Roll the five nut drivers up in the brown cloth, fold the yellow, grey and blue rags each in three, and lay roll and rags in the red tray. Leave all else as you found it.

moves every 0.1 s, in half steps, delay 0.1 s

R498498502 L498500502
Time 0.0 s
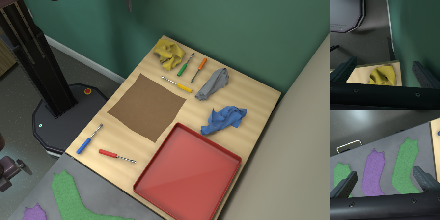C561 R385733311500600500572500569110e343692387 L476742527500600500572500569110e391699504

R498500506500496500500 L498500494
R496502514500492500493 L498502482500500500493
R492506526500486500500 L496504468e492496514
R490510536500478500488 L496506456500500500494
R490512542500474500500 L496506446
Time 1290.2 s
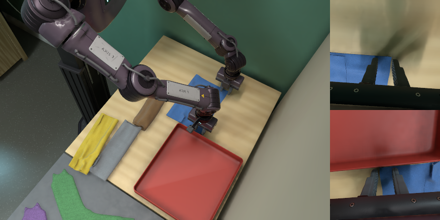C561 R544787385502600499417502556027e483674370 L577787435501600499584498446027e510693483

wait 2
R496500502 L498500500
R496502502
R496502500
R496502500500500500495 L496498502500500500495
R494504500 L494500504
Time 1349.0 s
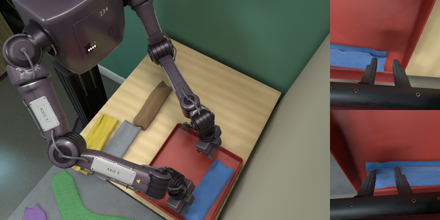C561 R527783305531593480554500584036e431705332 L554774353532593480554500584029e500730448

R482456512 L484484506
R484454514 L486486506
R488462510 L488488506
R492474508 L490492506
R494486504
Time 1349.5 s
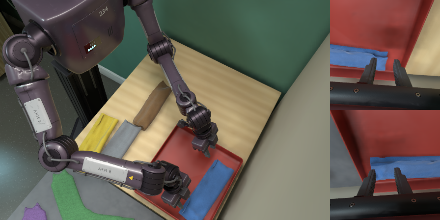C561 R523773308531593480554500584036e425705329 L550770354532593480554500584032e500730449

L498498502
hold
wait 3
R502498504
hold
hold
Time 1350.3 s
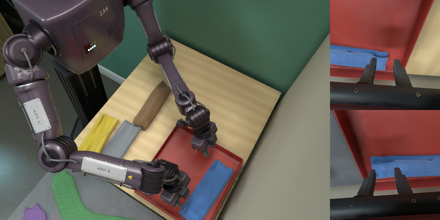C561 R523771308531593481554500584036e425704329 L550770354532593480554500584032e500730450

hold
R500494502e506490498 L500494502
R500484502e506482498 L500486502e500486496
R500472502e506472500 L500472502e500472496
R498460502e506462502 L498460504e500462496
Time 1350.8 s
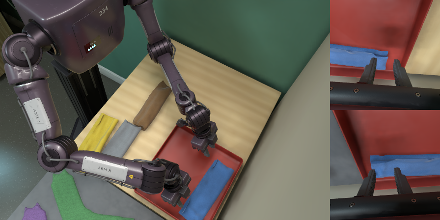C561 R523770308531593480553500584036e425703328 L550769354532593480554500584032e500729449

R498450502e506456500 L498450504e502456496
R498448504e506456500 L498448504e502456494
R498452504e506458502 L500454502e502456494
R498458502e506458502 L500458502e500456494
R500460502e506458502 L500460502e500456494
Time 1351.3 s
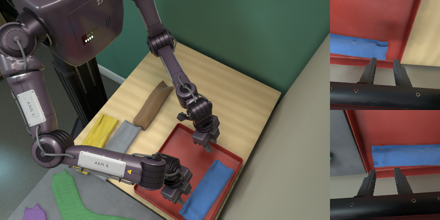C561 R523757308531593480554500584036e425692328 L550756355531593480554500584032e500719450

R500456502e506456500 L498456502e500456494
R498456504e506456500 L498456502e500456494
R498456504e506458502 L500456502e500456494
R498458504e506458502 L500458502e500456494
R500458502e506458502 L500458504e500456496
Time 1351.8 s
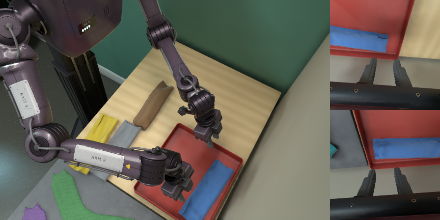C561 R523746308531593480554500584036e425680328 L550745354531593480554500584032e500707449

R500456502e506456502 L500458504e500456496
R498462504e506458502 L500464502e500456496
R498474502e506464502 L498474502e500462496
R498488502e506480502 Le498478496
hold
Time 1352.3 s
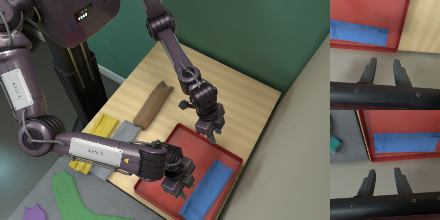C561 R523736308531593480554500584036e425669328 L550735354532593480554500584032e500696450

L500498502
hold
hold
R486502508 L486504508
R472510514500500502500 L472512514500500502503
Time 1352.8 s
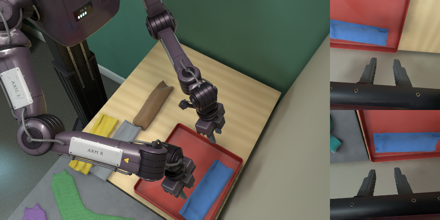C561 R523736308531593481554500584036e425669328 L550735354531593480554500584032e500695450

R458518520502500504500 L458520520502498504500
R446524526504500506500 L446524524504498506504
R436530529504498506500 L436530527504500506500
R432534529504498506503 L432534527504500506505
R432534531504500506500 L430536529504498506500
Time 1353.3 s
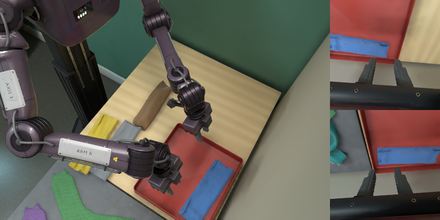C561 R511742313528594483553500585036e416672328 L538741359528594482553500585036e496699455

R432534531504500506500 L430536529504498508500
R432534531504498508500 L430534529504500508500
R432534531504498508504 L430534529504498506500
R432534533504498506500 L430536529504498506500
R432534531504500506500 L432536529504500508503
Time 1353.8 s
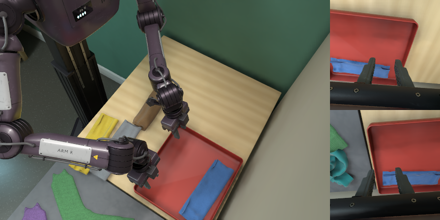C561 R492752321522597486552500585040e402675328 L518751366522597486552500585037e490701463

R432534531504500508500e460496500 L430534529504500508500
R434532531504498508500 L430534529504498506500
R434534531504498506500 L432536529504498506500
R432534531504498506503 L432536529504498508504
R432534531504500506500 L430536529504500508500
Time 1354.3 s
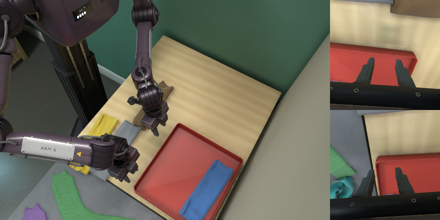C561 R474762329516598490551500586040e389675329 L499761374516598490551500586040e485703469

R432534533504500506500 L430534527504500506500
R432534533504498506500 L430534529504498506500
R432532529504498508504 L432534529502498508500
R436532529 L434534527502500508500
R442528527502500506500 L440530525504500506500
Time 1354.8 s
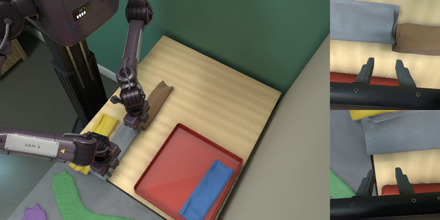C561 R455771337510599494550500586040e378673331 L480771381510599494550500587042e479704473

R454522522 L454522520
R470514516502498502500 L470516514502500504500
R486508510 L486508508
R496500504 L496500504
hold
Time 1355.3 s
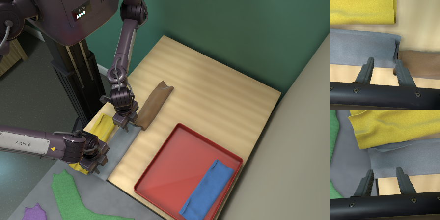C561 R444777341507600496550500587044e373671332 L469777385506600496550500587042e474704474

R500498502
hold
hold
R500502502500500502500 L500502502
R500504502 L500506502
R502506504 L498508502
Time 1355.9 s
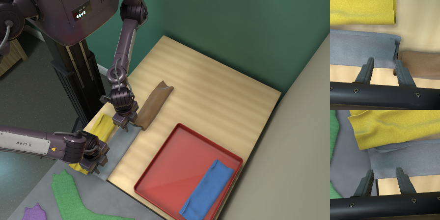C561 R444778341506600496550500587044e373671332 L469777385506600496550500587042e474704475

R500510504 L498510502
R498514504 L498514500
R500514504500502502497 L498514500502498500500
R502514504 L498514500
R502514502 L500514500
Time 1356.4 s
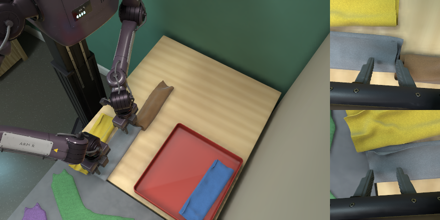C561 R444781342505600496550501586044e375673333 L469781385506600497549499587042e473704473

R500512504 L500514500
R498512504500500502500 L498514502500500500497
R500512504 L498514502
R500512502 L500512500
R500510502 L500508500
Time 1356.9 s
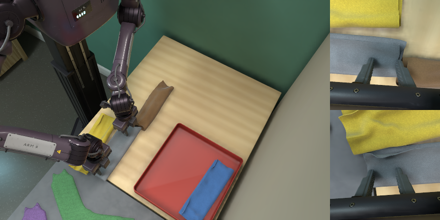C561 R444785342504600496550501586041e376676334 L468785384506600498549499587042e472704471

R500506504e508500496 L498506500
R500502504500500500497
R500498500500500500496
R500498502500500500509
hold
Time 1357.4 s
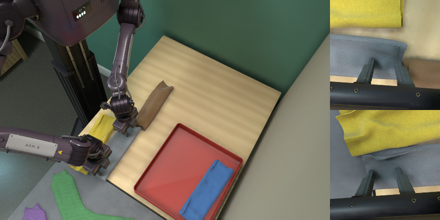C561 R444786342504600497550501586039e377676334 L468786384506600498549499587039e471704470

hold
R500498502
hold
hold
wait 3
R500502502 L500502502
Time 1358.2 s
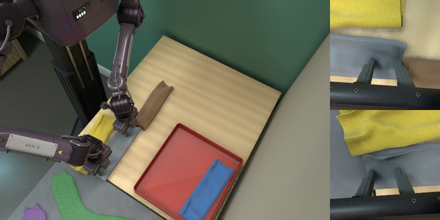C561 R444786342504600496550501586040e377676334 L468786384506600498549499587039e471704470

R500504502 L502506502
R500506502 L502508502
R500506502 L500508502
R500504502 L502508504500500500500
R500506502500500500496 L502506504500500500496
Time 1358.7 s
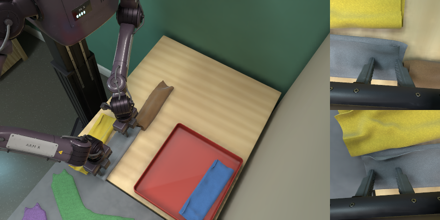C561 R445787342504600496550501586040e378676334 L468787384506600498549499587039e471704470

R500506504 L500506502
R502506506500500500495 L500508500500500500495
R502504506502500500505 L498508500
R502504506502500500505 L498506498
R502504508500500500505 L498506498498500502495
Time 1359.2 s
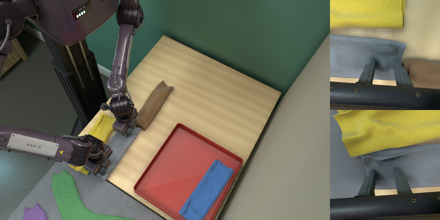C561 R445787342504600497550501586031e378677334 L468787383506600499549498587035e471704469

R502506508500500500505 L498506498
R502506508502500498505 L498506500500500500495
R502504508502500498505 L498506498
R502506508500500500500 L498506498498500500495
R500506508500500500505 L496506498
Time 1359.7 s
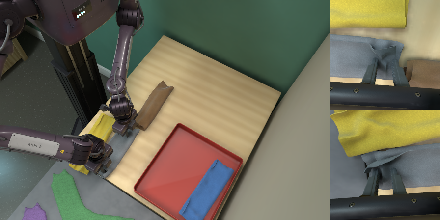C561 R446787343504600496550501586022e379677335 L468787382506600499549498587022e471704467

R502506510 L496508500498500500495
R500506508500500500506 L498508500
R500506510 L498508500500500500495
R500506510502500500505 L496508498
R502506510 L496506498500500500495
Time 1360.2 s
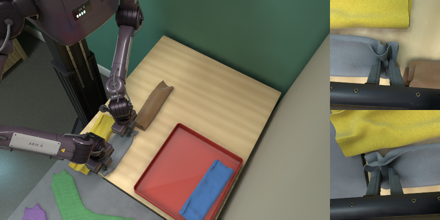C561 R446787344504600496550502586011e379677335 L467787381506600499549498587015e470703467

R502506510502500500505 L496508498
R504506512 L496508496498500502497
R504506512500500500505 L496508496
R502506510 L496508500500500500497
R500506508502500500505 L498506502
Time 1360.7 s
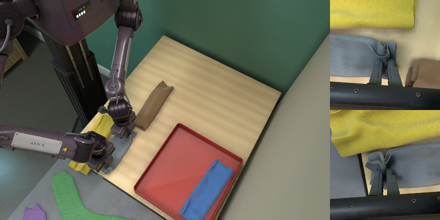C561 R447787345503600496550502586006e380678335 L466787380505600498549499587008e470703465

hold
R498506506502500498505
L500508504498502500497
R498504506500500500500
L500508506500500500500
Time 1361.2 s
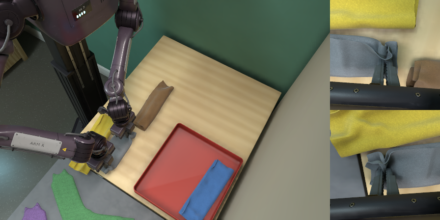C561 R447787346504600496550501586005e379678335 L466787379506600498550499587004e470703465

R500506506
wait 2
L500506506
R498504506
R498502506 L500504506
R498498506 L500500506
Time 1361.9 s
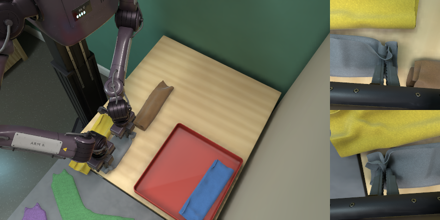C561 R447787346503600496550502586005e380678335 L466787379506600498549499587004e470703465

R498492506502500500505 L500494506
R498486502 L500488504
R500480502500500500505 L500484504
R500478502500500498500 L500480504
R500476502500498496500 L500476502496500500500
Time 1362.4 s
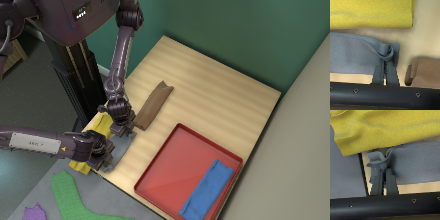C561 R447784346504600497550501586005e378677335 L466784380506600498549499587003e471703466

R500472502502498496500 L502472502494500502500
R502466502502500496500 L502466504
R502462502502500496500 L504462506496502500500
R500460502504498496500 L504460506494502500500
R502460500502498496500 L504462504
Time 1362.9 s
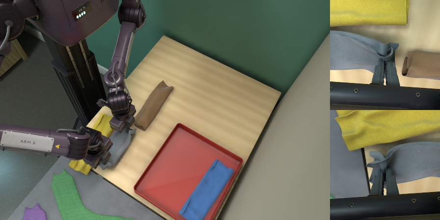C561 R447775346508600499549497587005e375673333 L467775380505600494550503586003e473704471

R502466502502500496500 L504468504498500500500
R500476502 L502476502498500500500
R500488502 L500488502
L500496502
hold
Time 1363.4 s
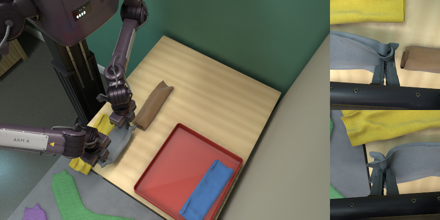C561 R447769346510600501549495587005e372669331 L467769380505600492550505586003e475704473

hold
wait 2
R510492498498500498500 L510492500498500500500
R524482494498500496500 L524482494496500498500
R538472488498500496500 L540474488496500496500
R550466484496502496500 L554468484498502494500
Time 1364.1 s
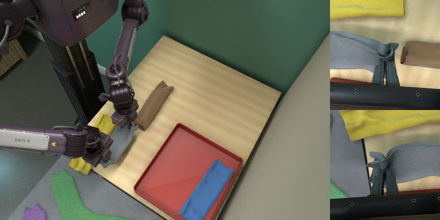C561 R451767345512599500549494587005e373669331 L471767379506599490550506586003e476704473

R560464481494502494500 L562464481498502494500
R564462479494502494500 L566462479496500492500
R564464479496502494500 L566464479494500492500
R564468479496502494500e546508492 L566468477496502492500
R566472477494502494500 L566474477496502492500
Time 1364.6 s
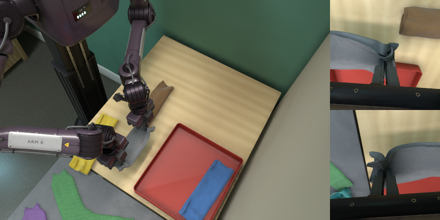C561 R468757338517598496550495586005e382673330 L488757373512598487552505585003e482703470

R566476477494502494500 L568478477496502492500
R566484477494502494500 L570484477496502494500
R568488477494502494500 L568488475496500494500
R568488475496500494500 L568490475496500494500
R568490475496500494500 L570490475496500494500
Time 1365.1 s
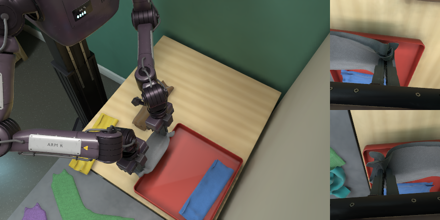C561 R487753331522597491552496586005e395676329 L507753365518597484553505585003e485702465

R568492475496502494500 L570492473496500494500
R568492475496502494500 L570492473496502494500
R570492473496500496500 L572492473496502494500
R570492473496500496500 L570494473496500494500
R566494475496502494500 L568496475
